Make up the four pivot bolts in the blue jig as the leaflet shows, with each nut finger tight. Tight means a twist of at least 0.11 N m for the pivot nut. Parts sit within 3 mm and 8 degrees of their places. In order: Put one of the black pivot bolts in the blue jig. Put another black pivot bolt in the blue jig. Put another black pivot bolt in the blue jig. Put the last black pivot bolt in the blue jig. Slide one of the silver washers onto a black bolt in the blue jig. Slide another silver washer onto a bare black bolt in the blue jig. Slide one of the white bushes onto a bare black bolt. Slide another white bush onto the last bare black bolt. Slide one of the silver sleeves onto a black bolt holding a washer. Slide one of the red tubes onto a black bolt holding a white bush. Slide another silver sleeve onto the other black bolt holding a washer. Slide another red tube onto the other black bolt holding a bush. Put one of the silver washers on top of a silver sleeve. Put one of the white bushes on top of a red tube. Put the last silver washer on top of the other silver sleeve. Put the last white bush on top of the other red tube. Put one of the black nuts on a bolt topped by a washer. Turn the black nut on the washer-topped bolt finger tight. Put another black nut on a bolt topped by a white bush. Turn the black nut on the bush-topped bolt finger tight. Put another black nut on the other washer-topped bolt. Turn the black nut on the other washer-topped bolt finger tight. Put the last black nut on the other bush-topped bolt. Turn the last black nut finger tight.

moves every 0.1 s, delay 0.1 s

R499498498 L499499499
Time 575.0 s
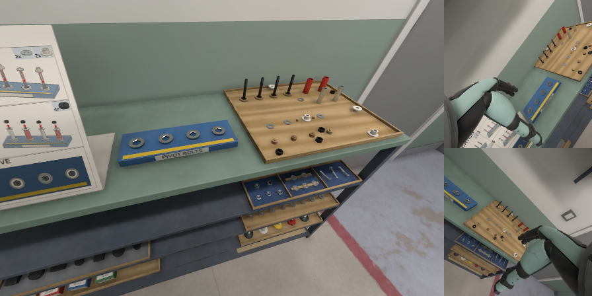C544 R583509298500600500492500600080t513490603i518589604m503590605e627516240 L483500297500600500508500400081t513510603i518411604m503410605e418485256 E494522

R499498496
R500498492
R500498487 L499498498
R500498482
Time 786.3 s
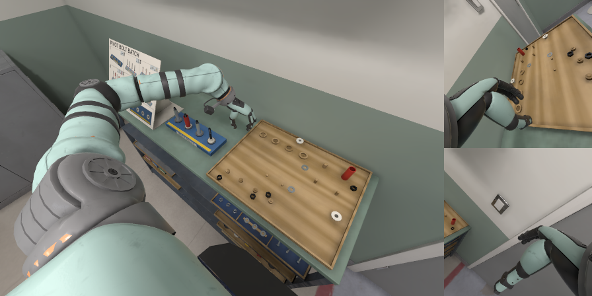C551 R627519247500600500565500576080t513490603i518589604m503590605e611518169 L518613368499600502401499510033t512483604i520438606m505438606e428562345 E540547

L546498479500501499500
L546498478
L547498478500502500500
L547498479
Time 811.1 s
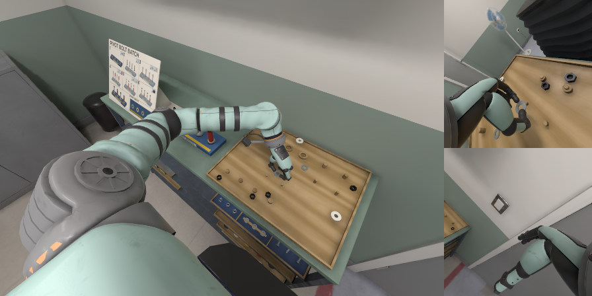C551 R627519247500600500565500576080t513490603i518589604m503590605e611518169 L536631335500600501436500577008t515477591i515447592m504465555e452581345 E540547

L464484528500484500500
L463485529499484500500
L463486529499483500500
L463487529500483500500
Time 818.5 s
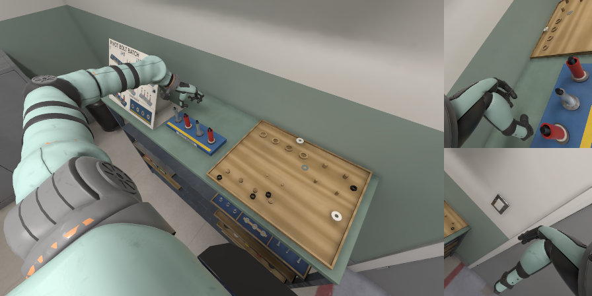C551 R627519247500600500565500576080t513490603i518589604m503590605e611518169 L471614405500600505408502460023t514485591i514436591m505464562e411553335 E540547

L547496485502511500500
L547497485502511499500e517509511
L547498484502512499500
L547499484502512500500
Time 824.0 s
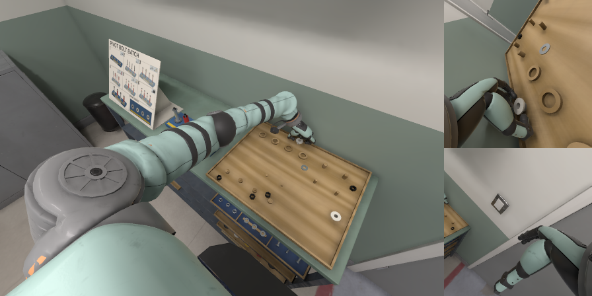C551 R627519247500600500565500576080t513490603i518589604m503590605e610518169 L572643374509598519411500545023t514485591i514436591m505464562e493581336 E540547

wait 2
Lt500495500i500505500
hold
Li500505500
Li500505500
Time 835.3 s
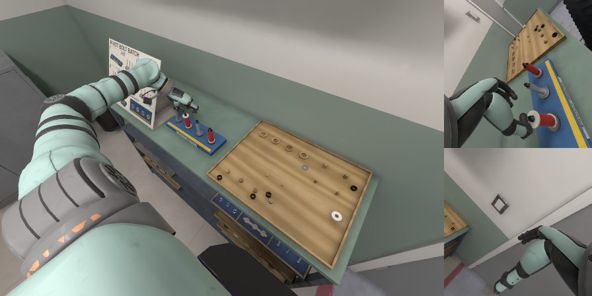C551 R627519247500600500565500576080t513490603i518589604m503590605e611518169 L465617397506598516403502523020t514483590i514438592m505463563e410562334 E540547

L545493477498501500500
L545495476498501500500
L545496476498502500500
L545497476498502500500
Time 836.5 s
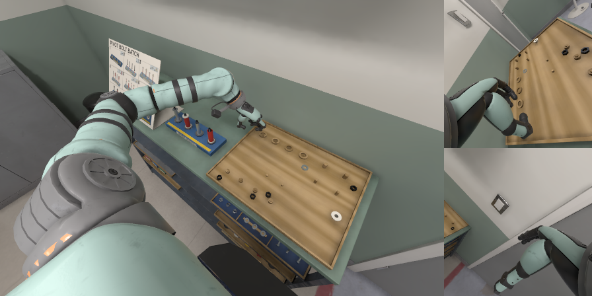C551 R627519247500600500565500576080t513490603i518589604m503590605e611518169 L526617366502600507404500528020t514483590i514438592m505463563e437571346 E540547

L544506477499501500500
L544507477499501500500
L543508478498501500500
L542510478498501500500
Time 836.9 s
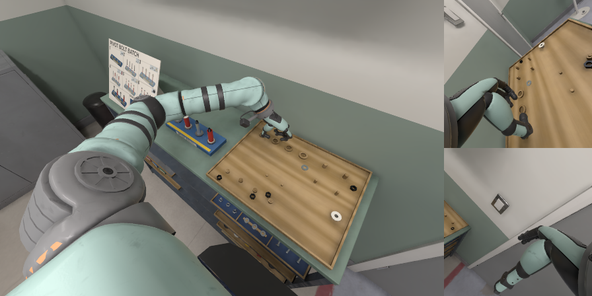C551 R627519247500600500565500576080t513490603i518589604m503590605e611518169 L545620356501600504405500530020t514483590i514438592m505463563e455577347 E540547

L542513478498501500500
L540515479499501500500
L532519483499501500500
L523521488
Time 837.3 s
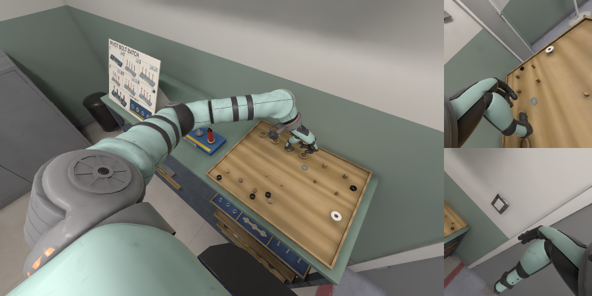C551 R627519247500600500565500576080t513490603i518589604m503590605e610518169 L564627346500600501405500532020t514483590i514438592m505463563e472582343 E540547

L512517493
L503512497500500500500
L499506500
hold
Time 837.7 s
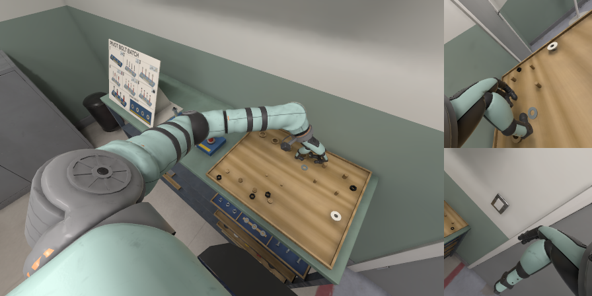C551 R627519247500600500565500576080t513490603i518589604m503590605e610518169 L569635344499600500405499532020t514483590i514438592m505463563e476585341 E540547

hold
hold
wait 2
L498498500
L497498501
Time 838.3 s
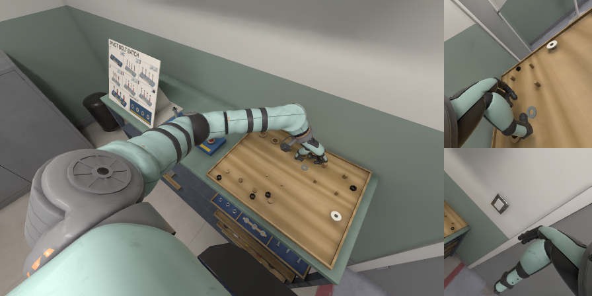C551 R627519247500600500565500576080t513490603i518589604m503590605e610518169 L569635344500600500405500532020t514483590i514438592m505463563e476585341 E540547

L498499500
hold
hold
hold
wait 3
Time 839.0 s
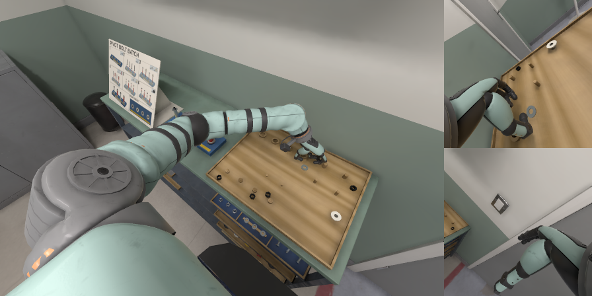C551 R627519247500600500565500576080t513490603i518589604m503590605e610518169 L569635344500600500405500532020t514483590i514438592m505463563e476585341 E540547

hold
L499502500
L500507499
L500512499
L499515500
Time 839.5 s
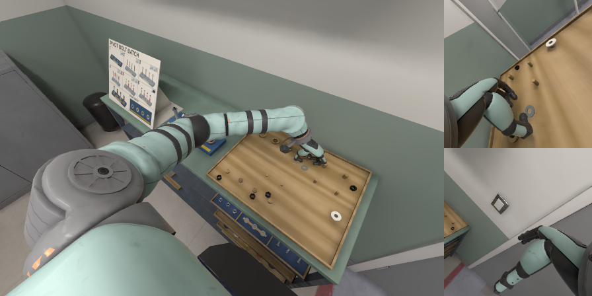C551 R627519247500600500565500576080t513490603i518589604m503590605e610518169 L569638344500600500405500532020t514483590i514438592m505463563e477586340 E540547

L499513499
L499510499500500499500
L498507500
L498503500
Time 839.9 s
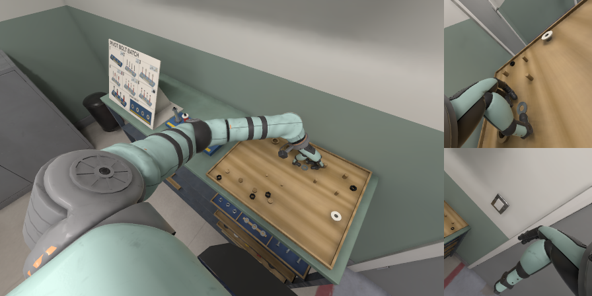C551 R627519247500600500565500576080t513490603i518589604m503590605e610518169 L569644344500600500405500532020t514483590i514438592m505463563e477589338 E540547

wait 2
Lt500498500i500503500
Lt500495500i500505500
hold
Li501505500
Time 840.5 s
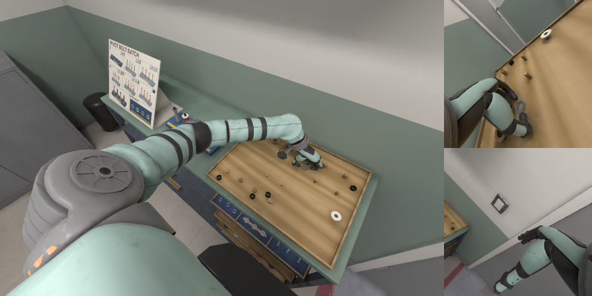C551 R627519247500600500565500576080t513490603i518589604m503590605e610518169 L569644344500600500405500532016t514481590i514442591m505463563e477589338 E540547

Li501505500
Lt501498500i501505500
Lt501498500i501505500
Lt500501500i500501500
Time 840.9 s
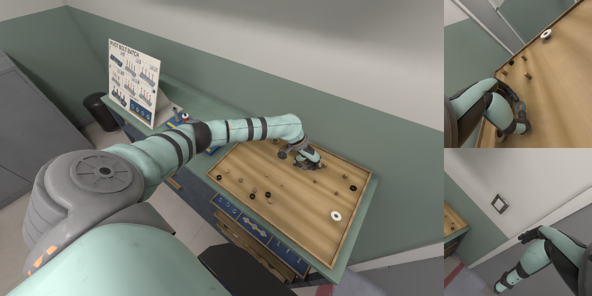C551 R627519247500600500565500576080t513490603i518589604m503590605e610518169 L569644344500600500405500532011t514478591i515446592m505463563e477589338 E540547

Lt500498499i500502499m500500499
Lt500497499i500503498m500500497
Lt500495498i500504498
Li501505498m500500497
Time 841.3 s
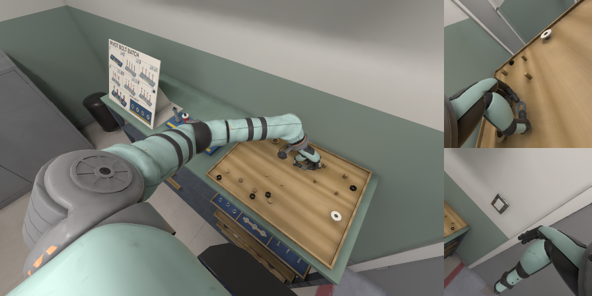C551 R627519247500600500565500576080t513490603i518589604m503590605e610518169 L569644344500600500405500532010t514478591i515446592m505463561e477589338 E540547

Lm500500497
hold
hold
Lt500498499i500504499m499501499
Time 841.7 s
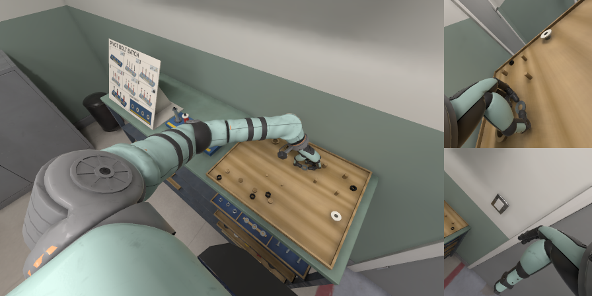C551 R627519247500600500565500576080t513490603i518589604m503590605e610518169 L569644344500600500405500532010t514477591i515446592m505463558e477589338 E540547

hold
Lm499501499
Lm500501499
Li501504498m500501499
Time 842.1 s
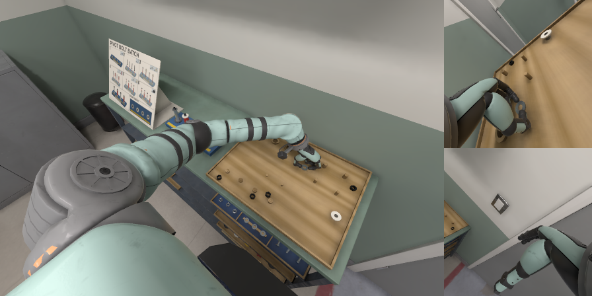C551 R627519247500600500565500576080t513490603i518589604m503590605e610518169 L569644344500600500405500532009t514478591i515446592m504465556e477589338 E540547

Lm500501499
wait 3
Lt500499499i500502499m500500499
Lt500501500i500501500m500500501
Li500499500m500500501
Lt500502500i500498500
Lt500503500i500497500
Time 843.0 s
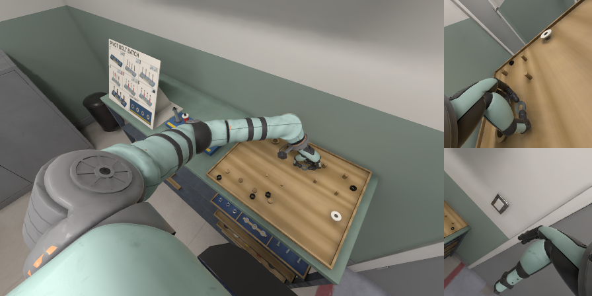C551 R627519247500600500565500576080t513490603i518589604m503590605e610518169 L569644344500600500405500532010t514479591i515446592m504465556e477589338 E540547

Lt500503500i500496500m500500499
Lt499503500i499493500m500499502
Li499493500m501499504
Li499494500m501499505
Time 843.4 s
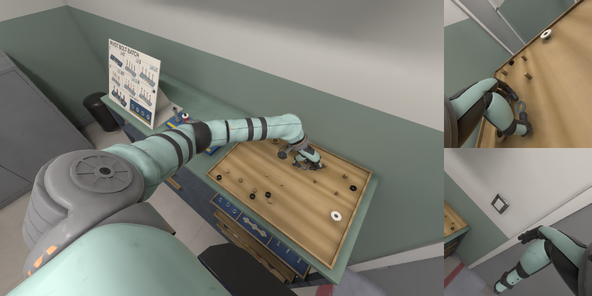C551 R627519247500600500565500576080t513490603i518589604m503590605e610518169 L569644344500600500405500532017t514482591i514439592m505465558e477589338 E540547

Lm501499504
L499498500500496500500i499498500
L499498499500490500500i499500500m500499502
L499498499500487500500i500502500
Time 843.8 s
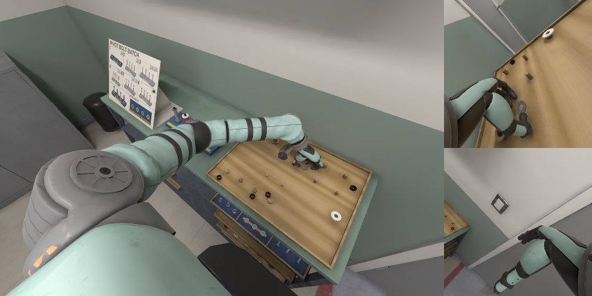C551 R627519247500600500565500576080t513490603i518589604m503590605e610518169 L569644344500600500403500525020t514483591i513436592m505464562e476589338 E540547

L499497500500485500500i500503500
L499498500500485500500
L499500500500485499500
L499500500500489499500
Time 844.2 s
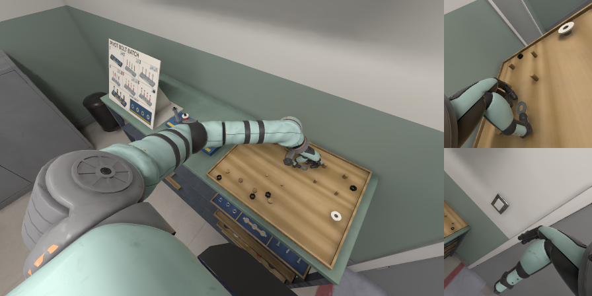C551 R627519247500600500565500576080t513490603i518589604m503590605e610518169 L569644344500600500400500502019t513483591i514439592m505463562e473590338 E540547

L499499499500495500500
hold
hold
Lt500498500i500503500
Lt501496500i501505500
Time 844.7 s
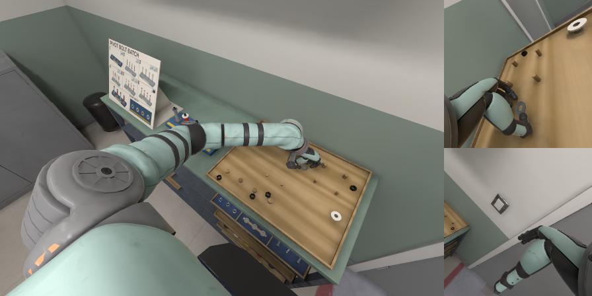C551 R627519247500600500565500576080t513490603i518589604m503590605e610518169 L569644344500600500400500498018t513482591i514440591m505463562e473590338 E540547

hold
Lt501496500i501505500
Li500505500
Lt500498500i500505500
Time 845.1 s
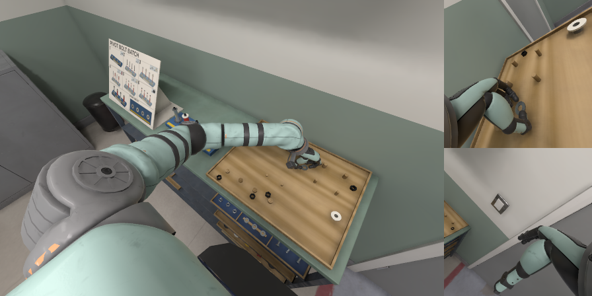C551 R627519247500600500565500576080t513490603i518589604m503590605e610518169 L569644344500600500400500498011t514478591i515446592m505463562e473590338 E540547

Lt500498499i500505500
Lt500501499i500501499
Lt500498498i501503498m500500498
Lt500497498m500500497
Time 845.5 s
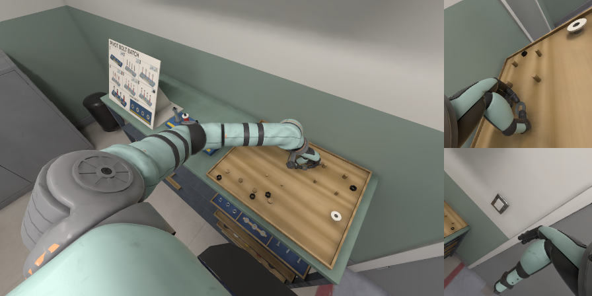C551 R627519247500600500565500576080t513490603i518589604m503590605e610518169 L569644344500600500400500498010t514478590i515448591m505463562e473590338 E540547

Lt500496499i500504499
Lm500500497
Lm500500497
Li501505498
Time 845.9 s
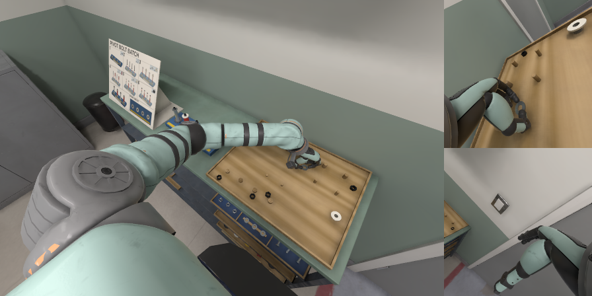C551 R627519247500600500565500576080t513490603i518589604m503590605e611518169 L569644344500600500400500498009t514477591i515447592m505463558e473590338 E540547

Lm500500497
hold
hold
L499495500
L498491500
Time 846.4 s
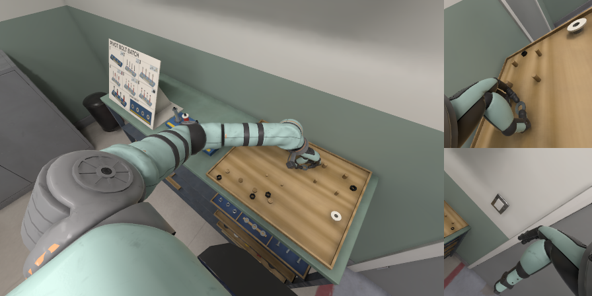C551 R627519247500600500565500576080t513490603i518589604m503590605e611518169 L569643344500600500400500498009t514477591i515447592m505463555e473590338 E540547

L493486502500501500500m500499499
L487481505
L478478509500502500500
L470478513500502500500
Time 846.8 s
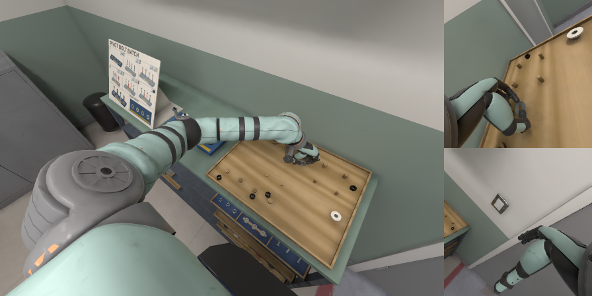C551 R627519247500600500565500576080t513490603i518589604m503590605e610518169 L563636346500600500400500500010t514477591i515447592m505462554e467586342 E540547

L464478515499502500500
L459479517499503500500
L457480519500503500500
L456481519500503501500
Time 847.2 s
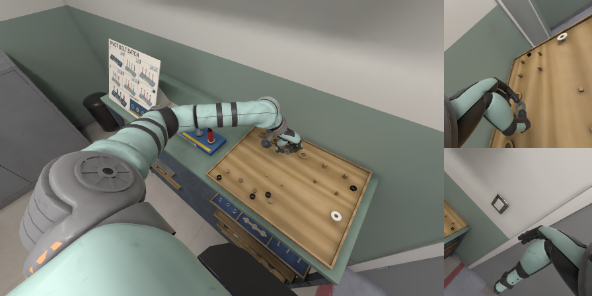C551 R627519247500600500565500576080t513490603i518589604m503590605e611518169 L547627354501600501400501503010t515477591i515447592m505462554e451579346 E540547

L456482519499504501500
L456483519499504500500
L455484519500503500500
L455485519500503501500
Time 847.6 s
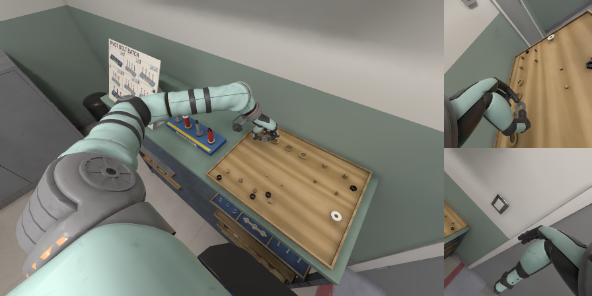C551 R627519247500600500565500576080t513490603i518589604m503590605e611518169 L528620363501600501400501508010t515477591i515447592m505462554e435571345 E540547

L455486520499503501500
L455487520499503500500
L455488519500503500500
L455489520500503501500
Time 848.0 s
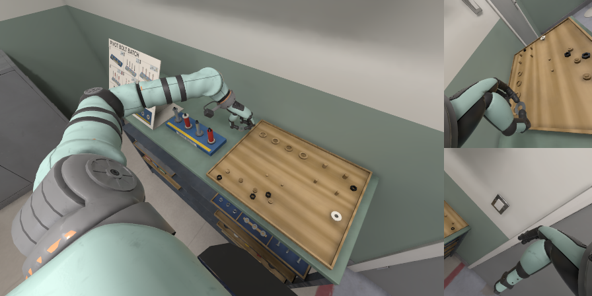C551 R627519247500600500565500576080t513490603i518589604m503590605e611518169 L508615372501600500401501513010t515477591i515447592m505462554e422563341 E540547

L455490520500503501500
L454491520500503500500
L454494520499503500500
L455497519
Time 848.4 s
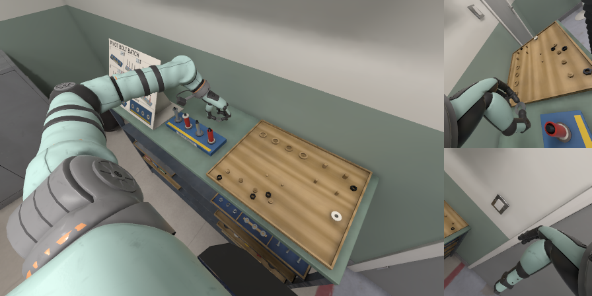C551 R627519247500600500565500576080t513490603i518589604m503590605e611518169 L488612381501600500402501518010t515477591i515447592m505462554e414558337 E540547

L458500518500502501500
L463504515500503501500
L473510511
L483513507501501500500
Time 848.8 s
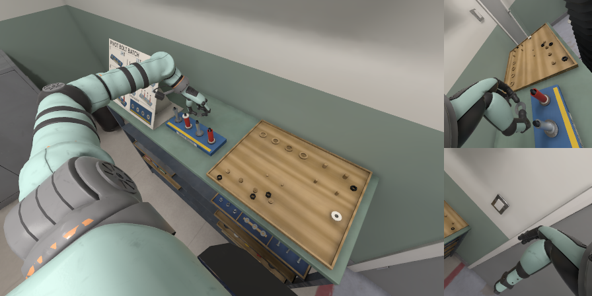C551 R627519247500600500565500576080t513490603i518589604m503590605e611518169 L472614388500600499402500521010t515477591i515447592m505462554e412558336 E540547

L491512503
L496508500500501501500
L499503499
hold
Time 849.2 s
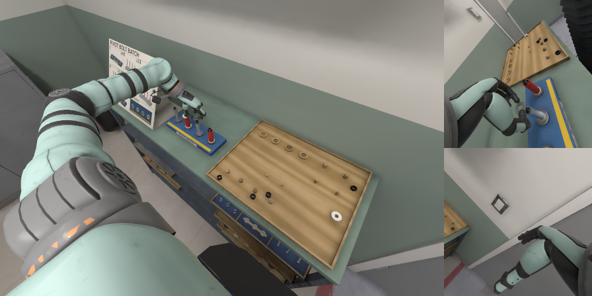C551 R627519247500600500565500576080t513490603i518589604m503590605e611518169 L470618389500600500403500522010t515477591i515447592m505462554e412561336 E540547

hold
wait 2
L501498498
hold
hold
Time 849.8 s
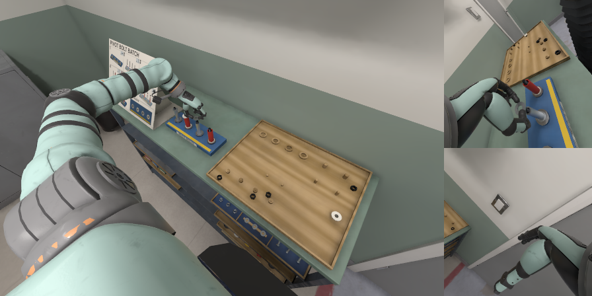C551 R627519247500600500565500576080t513490603i518589604m503590605e611518169 L470618389500600500402500522010t515477591i515447592m505462554e412561336 E540547

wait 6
L500502499498500501500
L500506499496500501500
L500505499497500501500
L500503499
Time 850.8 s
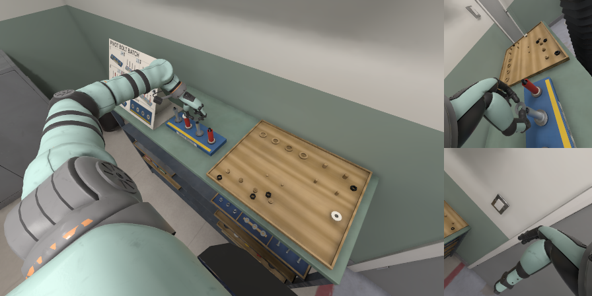C551 R627519247500600500565500576080t513490603i518589604m503590605e611518169 L470620389499600496402500522010t515477591i515447592m505462554e414563337 E540547

L499503498
L499503498
L500503499
L500504499
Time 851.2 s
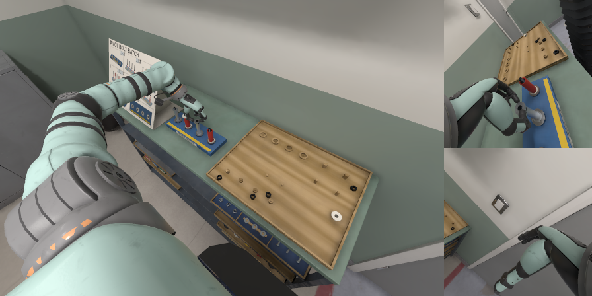C551 R627519247500600500565500576080t513490603i518589604m503590605e611518169 L470622389498600496402499522010t515477591i515447592m505462554e415564337 E540547

hold
hold
hold
Lt500498499i500504498
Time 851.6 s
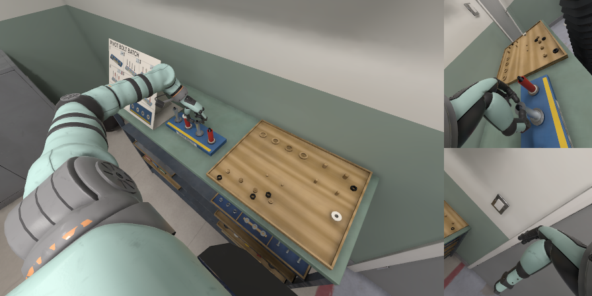C551 R627519247500600500565500576080t513490603i518589604m503590605e611518169 L470624389498600496403499522010t515477591i515447592m505462554e415565337 E540547

Lt500499500i500501500
Lt500501500i500499500
Lt500502500i500498500
Lt500503500i500497500
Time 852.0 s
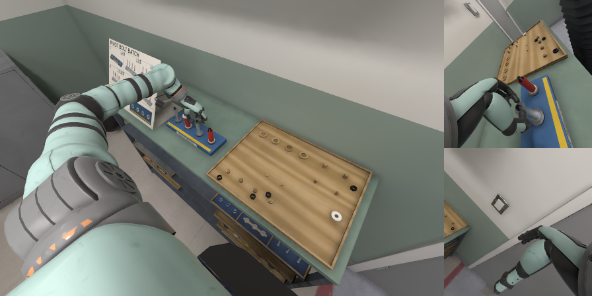C551 R627519247500600500565500576080t513490603i518589604m503590605e611518169 L470624389498600496402499522011t515478591i515446592m505462554e415565337 E540547

Lt499506501i499493500m500501503
Lt499503499m500500505
Lm500500505
Li500499499m500500505
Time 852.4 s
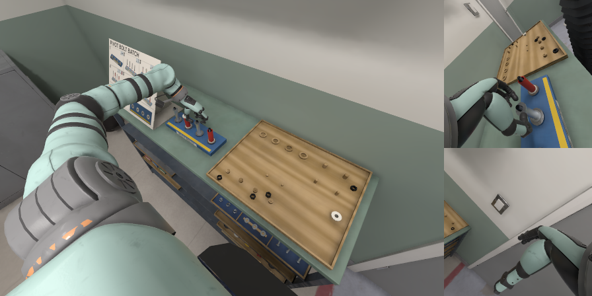C551 R627519247500600500565500576080t513490603i518589604m503590605e611518169 L470624389498600496403499522018t514482591i514440592m505463559e415565337 E540547

hold
hold
hold
L500492499t500503500i500496500
L503486497
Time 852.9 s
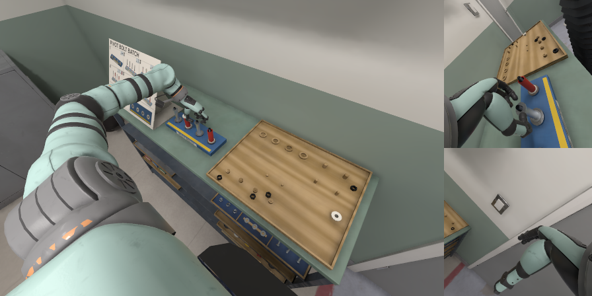C551 R627519247500600500565500576080t513490603i518589604m503590605e611518169 L470623389498600496402499522018t514482590i514440591m505463562e415564337 E540547

L513483488500499500500t500503500
L523483479e494485498
L531486472500498500500
L538490468
